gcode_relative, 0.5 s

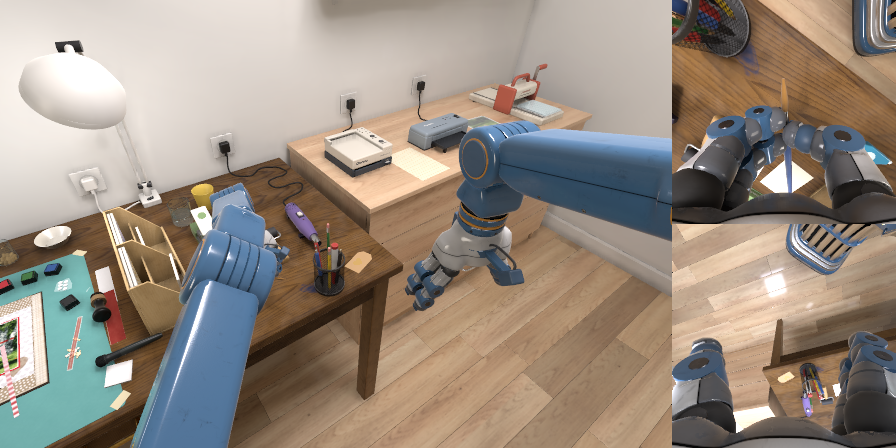R 478 -100 326, 0 0 -100, -41 91 0, 115, tips 0 -72 116, 15 70 117, -15 70 117. L 646 293 101, 11 -18 -98, -98 14 -14, 0, tips 0 11 107, 15 -7 111, -15 -8 111. Camera 65 16 748, 77 14 -62, 19 -98 0

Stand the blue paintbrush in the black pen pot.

T2 G91 G1 X7.0 Y-7.3 Z50.5 A-10.9 B-1.5 C5.3 S0.0
